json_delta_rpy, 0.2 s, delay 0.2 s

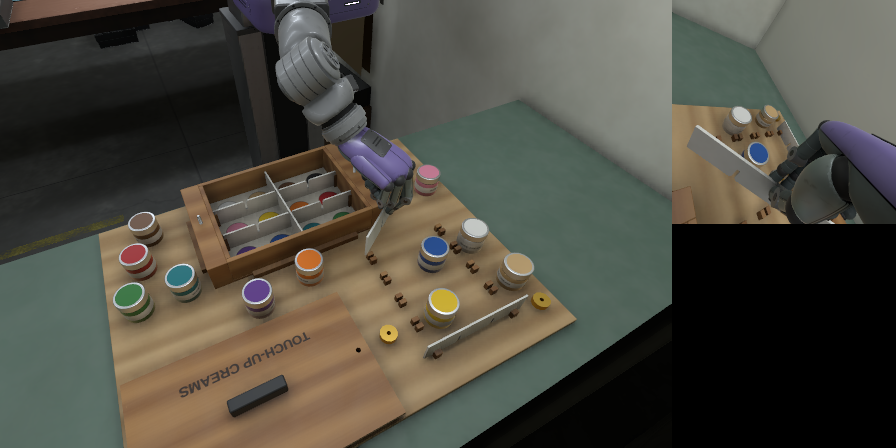R 714 -131 944, 8 2 -100, 81 58 8, 0, tips 15 41 122, 24 55 121, 7 55 122, -8 28 68, -17 30 59. Base. Camera 1060 -397 1384, -59 30 -75, 45 89 0

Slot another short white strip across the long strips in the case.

{"arm": {"position": {"x": -34.9, "y": -13.0, "z": -0.7}, "rotation": {"roll": -0.8, "pitch": 0.8, "yaw": 12.3}}}
